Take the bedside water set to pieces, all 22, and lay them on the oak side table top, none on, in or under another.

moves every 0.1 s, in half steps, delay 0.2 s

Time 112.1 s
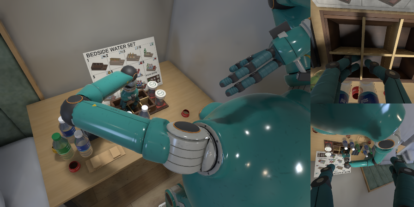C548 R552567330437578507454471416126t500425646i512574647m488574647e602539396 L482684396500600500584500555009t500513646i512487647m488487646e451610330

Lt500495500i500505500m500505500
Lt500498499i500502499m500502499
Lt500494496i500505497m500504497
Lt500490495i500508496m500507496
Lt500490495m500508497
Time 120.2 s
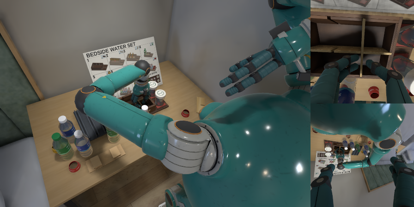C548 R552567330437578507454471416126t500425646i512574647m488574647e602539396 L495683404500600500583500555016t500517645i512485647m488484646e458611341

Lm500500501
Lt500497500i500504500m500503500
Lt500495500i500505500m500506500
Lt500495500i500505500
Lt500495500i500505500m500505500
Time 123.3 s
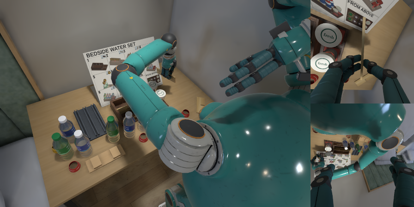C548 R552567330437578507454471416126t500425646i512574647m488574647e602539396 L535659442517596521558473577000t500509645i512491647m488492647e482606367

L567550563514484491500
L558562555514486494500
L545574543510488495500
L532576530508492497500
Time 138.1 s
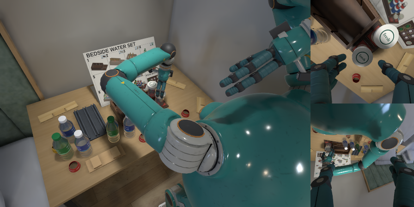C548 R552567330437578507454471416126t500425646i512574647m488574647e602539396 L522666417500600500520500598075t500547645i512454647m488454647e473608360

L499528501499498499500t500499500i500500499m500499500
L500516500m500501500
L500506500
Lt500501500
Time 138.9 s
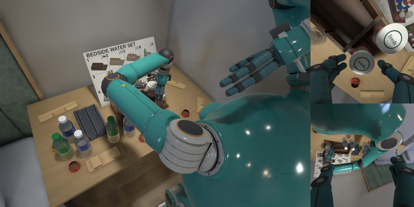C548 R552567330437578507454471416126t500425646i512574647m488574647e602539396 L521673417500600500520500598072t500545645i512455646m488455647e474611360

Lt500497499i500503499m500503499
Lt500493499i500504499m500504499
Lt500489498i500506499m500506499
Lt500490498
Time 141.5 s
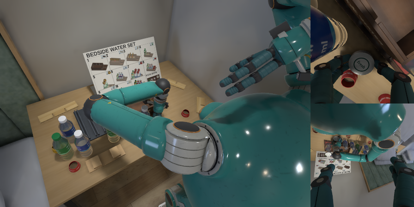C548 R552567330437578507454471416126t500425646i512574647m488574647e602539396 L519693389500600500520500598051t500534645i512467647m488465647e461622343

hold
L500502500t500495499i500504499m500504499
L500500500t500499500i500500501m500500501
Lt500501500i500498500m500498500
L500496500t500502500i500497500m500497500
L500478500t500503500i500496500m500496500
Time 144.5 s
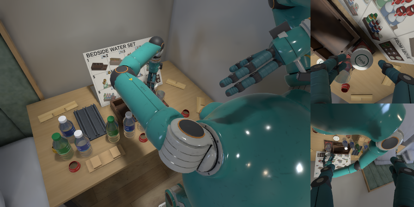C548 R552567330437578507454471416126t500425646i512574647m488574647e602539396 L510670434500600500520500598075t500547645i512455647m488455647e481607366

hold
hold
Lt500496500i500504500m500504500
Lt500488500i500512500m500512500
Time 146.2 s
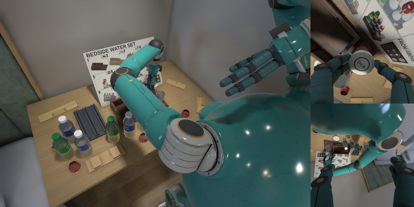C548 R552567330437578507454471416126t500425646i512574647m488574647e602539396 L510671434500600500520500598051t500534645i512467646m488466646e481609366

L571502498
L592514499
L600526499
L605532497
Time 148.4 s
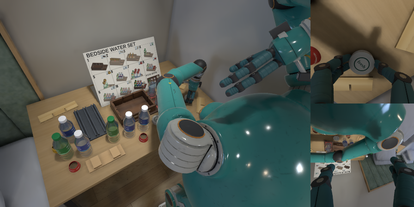C548 R552567330437578507454471416126t500425646i512574647m488574647e602539396 L568694433500600500521500598051t500535645i512467646m488466646e522621377

L500478500501498501500t500503500i500496500m500496500
L499456499t500508500i500492500m500492500
L490446496t500509500i500491500m500492500
L474446492t500503500i500497500m500498500
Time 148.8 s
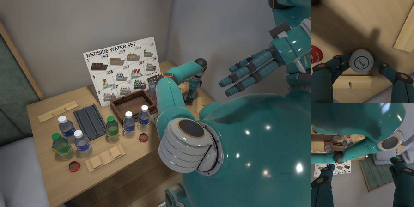C548 R552567330437578507454471416126t500425646i512574647m488574647e602539396 L569691434500600500520500598058t500538645i512463647m488462647e522620377

L451444484t500502500i500498500m500498500
L433444478t500500501m500501500
L419448473t500500501m500500499
L416454470t500499500i500501500m500501500
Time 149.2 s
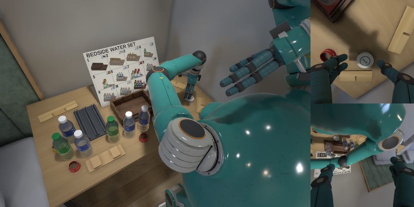C548 R552567330437578507454471416126t500425646i512574647m488574647e602539396 L561679431500600501520499598070t500544645i512457647m488457647e512614377

L413460470t500495499i500503500m500503500
L410464470t500500499i500501500m500501500
L410470470t500501500
L416476470m500499500
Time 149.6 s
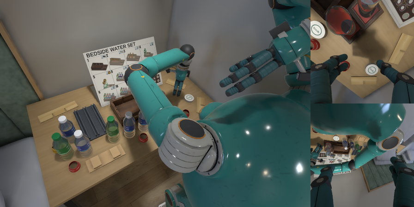C548 R552567330437578507454471416126t500425646i512574647m488574647e602539396 L542669425500600501520499598066t500542645i512458647m488459646e492609372

L427484475
L441494480
L461506488
L479514494
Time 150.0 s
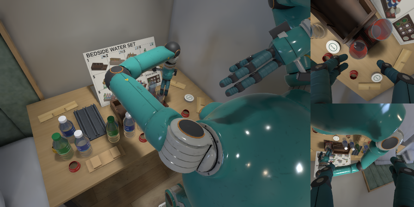C548 R552567329437578507454471416126t500425646i512574647m488574647e602539396 L525665419500600501520499598068t500544646i512458647m488458646e477606363

L491510497
hold
hold
L501512501t500499500i500501500m500501500
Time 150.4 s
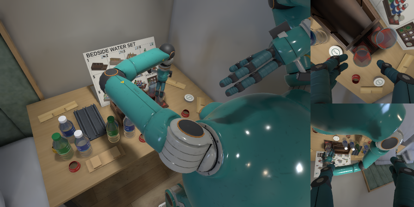C548 R552567330437578507454471416126t500425646i512574647m488574647e602539396 L521667417500600500520500598068t500544646i512458647m488458646e473607360

L501524501t500496500i500503500m500503500
L501532501t500497500i500502500m500502500
L500534503500502500500t500497500i500503500m500503500
L500530500t500499500i500501500m500501500
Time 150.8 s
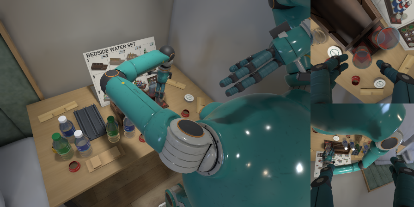C548 R552567330437578507454471416126t500425646i512574647m488574647e602539396 L521670417500600500520500598065t500542646i512460647m488460646e473608360

L500520500
L501510501
hold
hold
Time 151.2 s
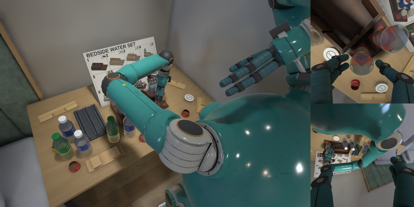C548 R552567330437578507454471416126t500425646i512574647m488574647e602539396 L521675418500600500521500598062t500540646i512461647m488461646e474611360

Lt500496500i500504500m500504500
Lt500488500i500512500m500512500
Lt500488500i500512500m500512500
Lt500496500i500503500m500503500
Lt500494498i500504499m500504499
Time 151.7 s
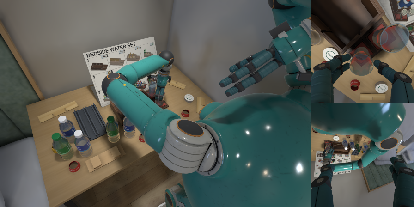C548 R552567330437578507454471416126t500425646i512574647m488574647e602539396 L521675418500600500521500598049t500533646i512467647m488467647e474611360

Lt500490497i500507498m500507498
Li500508498
Lt500489497i500510498m500509498
hold
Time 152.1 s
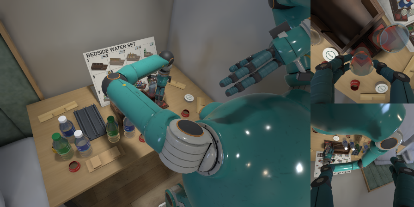C548 R552567330437578507454471416126t500425646i512574647m488574647e602539396 L521676418500600500521500598045t500531645i512469647m488469646e474611360

hold
L500484500t500489498
L500472497
L508470488
L521480475499500499500
L536488457
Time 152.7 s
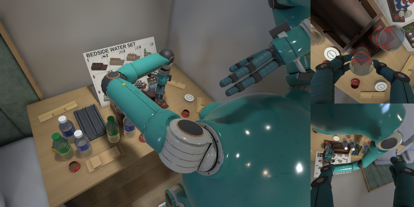C548 R552567330437578507454471416126t500425646i512574647m488574647e602539396 L521672418500600500521500598045t500531645i512469646m488469646e474610360

L549498442
L557510433
L557518433
L551524441
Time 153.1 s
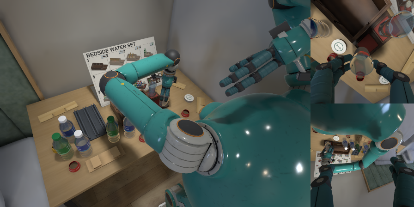C548 R552567330437578507454471416126t500425646i512574647m488574647e602539396 L529670409500600500521500598045t500531645i512469646m488469646e473609359

L540526452
L527528468
L515528481
L507524493
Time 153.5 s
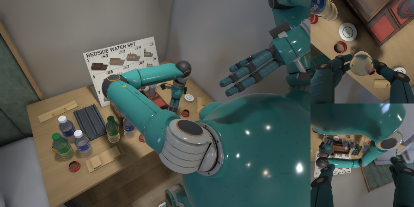C548 R552567330437578507454471416126t500425646i512574647m488574647e602539396 L540674396500600500521500598045t500531645i512469646m488469646e474613360

L501518499
L500512500
hold
hold
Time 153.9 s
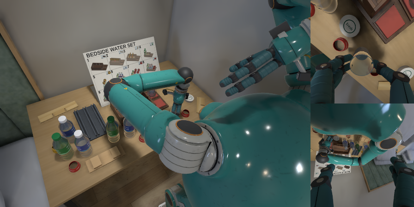C548 R552567330437578507454471416126t500425646i512574647m488574647e602539396 L542680394500600500521500598045t500531645i512469646m488469646e475617360

Lt500492498i500507499m500507499
L500502500t500497500i500502500m500502500
Lt500501500i500499500m500499500
L500498500t500502500i500498500m500498500
L500472500t500503500i500497500m500497500
L499442501t500504500i500496500m500496500
L492442512t500509500i500492500m500492500
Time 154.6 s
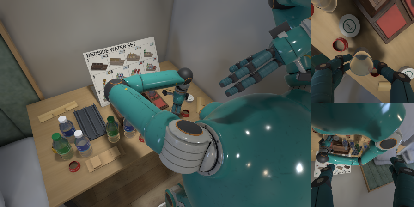C548 R552567330437578507454471416126t500425646i512574647m488574647e602539396 L542680394500600500521500598049t500533646i512467647m488467646e475617360

L482458522t500504500i500497500m500497500
L466468542t500505500i500495500m500495500
L452470562t500503500
L444476574i500497500
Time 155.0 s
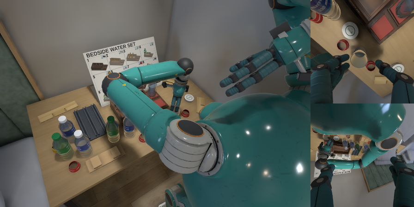C548 R552567329437578507454471416126t500425646i512574647m488574647e602539396 L539669397500600500521500598061t500540646i512462647m488462647e474611360

L441480577i500498500m500498500
L441486577501500501500
L441490577
L441494577
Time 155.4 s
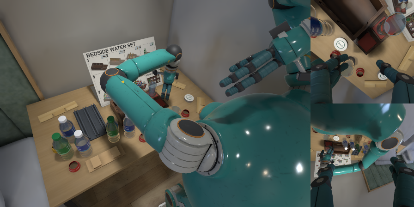C548 R552567330437578507454471416126t500425646i512574647m488574647e602539396 L527664413500600499521500598066t500542646i512459647m488459647e473606361

L446498572
L455506559
L463510548
L477516530
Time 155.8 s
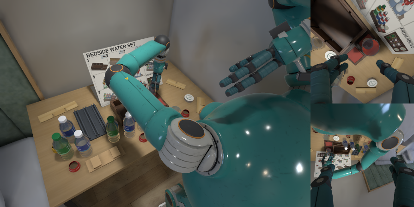C548 R552567330437578507454471416126t500425646i512574647m488574647e602539396 L514663429500600499521501598067t500542646i512459647m488459647e477604364

L488518516
L496514504
hold
hold
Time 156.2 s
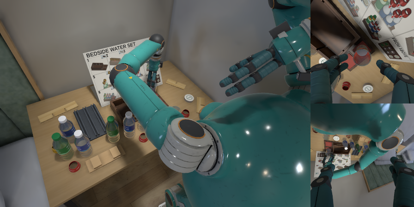C548 R552567330437578507454471416126t500425646i512574647m488574647e602539396 L510666434500600500521500598067t500542646i512459647m488459647e480605366

hold
L500510500
L500522500t500499500i500501500m500501500
L500532500500498500500t500496500i500503500m500503500
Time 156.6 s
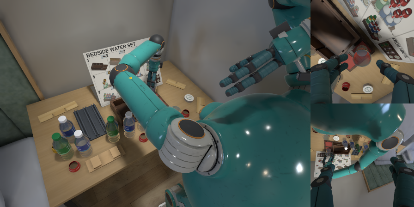C548 R552567330437578507454471416126t500425646i512574647m488574647e602539396 L510667434500600500521500598067t500542646i512459647m488459647e480606366

L500534500t500498500i500502500m500502500
L500528500t500496500i500503500m500503500
L501520501t500500499i500501500m500501500
Lt500501500
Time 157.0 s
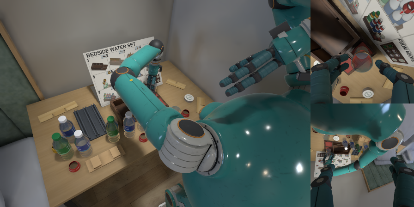C548 R552567330437578507454471416126t500425646i512574647m488574647e602539396 L510673434500600500520500598063t500540646i512460647m488460647e481609366

L500504500t500501500
hold
Lt500491500i500508500m500508500
Lt500488500i500512500m500512500
Lt500499500i500501500m500501500
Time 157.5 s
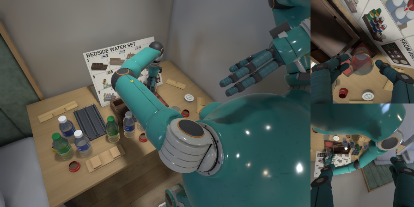C548 R552567330437578507454471416126t500425646i512574647m488574647e602539396 L510675435500600500520500598061t500540645i512461647m488461647e481610366

Lt500495499i500504499m500504499
Lt500491498i500506499m500506499
Lt500488497i500510498m500510498
Lt500490498
Lt500489498m500510499
hold
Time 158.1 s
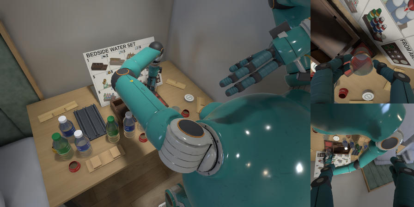C548 R552567330437578507454471416126t500425646i512574647m488574647e602539396 L510675434500600500520500598045t500531645i512469646m488469646e481610366

hold
Lm500509498
L500492500
L500478500
L509470503501498499500
L524472504501494499500
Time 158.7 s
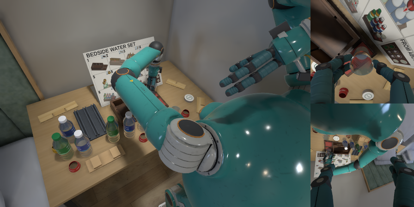C548 R552567330437578507454471416126t500425646i512574647m488574647e602539396 L510674434500600500520500598045t500531645i512469646m488469647e481610366

L547480509500488500500
L574488515500482500500
L591496517500478500500
L597504517500476500500
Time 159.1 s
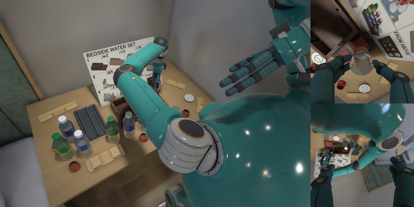C548 R552567329437578507454471416126t500425646i512574647m488574647e602539396 L517669436500600501513499599045t500531645i512469646m488469647e483607368

L597510517500476500500
L597514520500476500500
L588520517500478500500
L578524513500482500500
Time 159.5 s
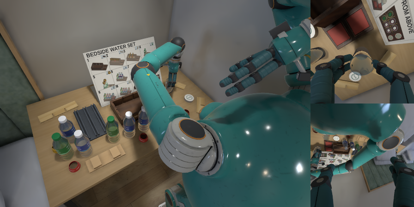C548 R552567330437578507454471416126t500425646i512574647m488574647e602539396 L538670440500600500496500600045t500531645i512469646m488469647e498608375

L558526511500486500500
L537528507501490499500
L519528504
L506524503
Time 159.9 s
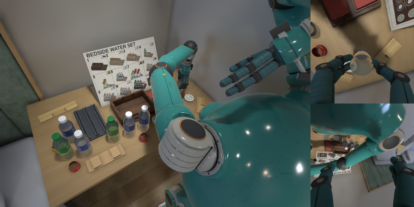C548 R552567330437578507454471416126t500425646i512574647m488574647e602539396 L553676443500600500483500599045t500531645i512469646m488469647e515610379

L501516501500500500500
hold
hold
hold
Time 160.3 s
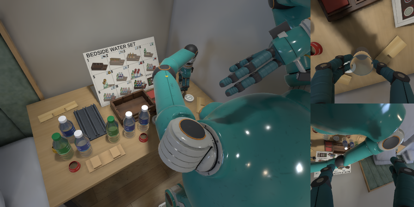C548 R552567330437578507454471416126t500425646i512574647m488574647e602539396 L555680443500600500482500598045t500531645i512469646m488469647e518612379

L500502500t500492498i500506499m500507499
L500504500t500497500i500502500m500502500
Lt500501500i500499500m500499500
L500498500t500502500i500498500m500498500
L500472500t500503500i500497500m500497500
L499444499499498501500t500500499i500499500m500499500
L486448489499494501500t500505500i500495500m500495500
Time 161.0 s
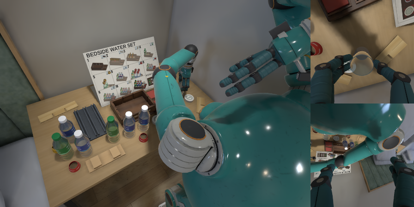C548 R552567330437578507454471416126t500425646i512574647m488574647e602539396 L555680443500600500482500598049t500533645i512468646m488467647e518612379

L471470478500490500500m500496500
L449490463500484500500t500512500i500488500m500488500
L432498450499478499500t500504500i500496500m500496500e400516472
L422508440499474499500t500509500i500490500m500490500
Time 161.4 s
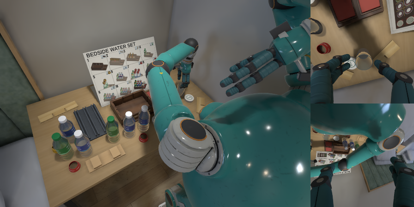C548 R552567330437578507454471416126t500425646i512574647m488574647e602539396 L551670440500600500476499597058t500538645i512463646m488463647e511608378

L419514437500472500500t500504500i500496500m500496500
L422520440500474500500t500511500i500488500m500489500
L428526446499476499500t500517500i500483500m500483500
L441530455497480500500t500524500i500477500m500481500
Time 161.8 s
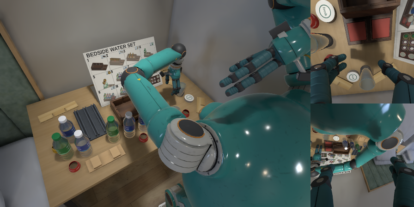C548 R552567330437578507454471416126t500425646i512574647m488574647e602539396 L534672427500600501458499591076t500547645i512454647m488454647e489611370

L454530465497484500500t500518501i500484501m500484501
L471530478i500489500m500489500
L486526489500496500500t500505499i500494499m500492499
L497516497t500504499
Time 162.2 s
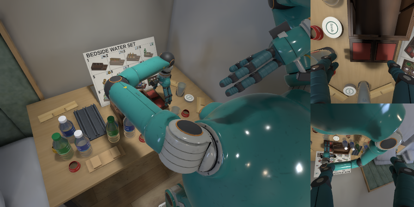C548 R552567330437578507454471416126t500425646i512574647m488574647e602539396 L522679418500600500446500584123t500571646i512431647m488432648e476615361

Lt500503499
Li500499500
hold
hold
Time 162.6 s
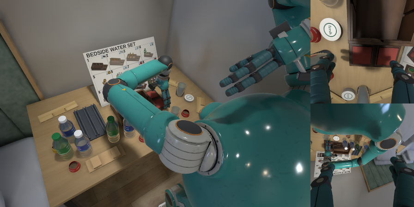C548 R552567330437578507454471416126t500425646i512574647m488574647e602539396 L521681417500600500445500584126t500575645i512426646m488427647e474617359

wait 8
L499510499t500495500i500504500m500504500
L499520499497502500500t500487500i500512500m500512500
L500526497t500488500i500512500m500512500
L501526499t500490500i500511500m500511500
L501526499t500493500i500511500m500511500
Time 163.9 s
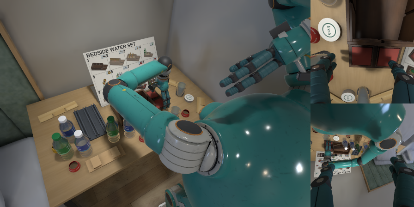C548 R552567330437578507454471416126t500425646i512574647m488574647e602539396 L521683417500600500446500584121t500569646i512431647m488432647e475618359

L500522500t500495500i500511500m500511500
L500512500t500495500i500511500m500511500
L500504500t500494500i500511498m500511497
Lt500492500i500511494m500511493
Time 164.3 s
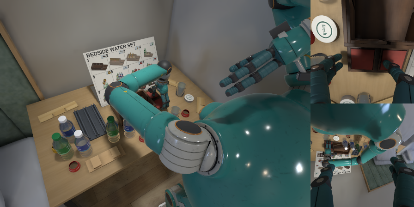C548 R552567330437578507454471416126t500425646i512574647m488574647e602539396 L521689417500600499446501584094t500558646i512446647m488447647e476620359

Lt500491500i500512489m500511489
Lt500491497i500505493m500505493
Lt500491494i500503494m500502495
Lt500491491
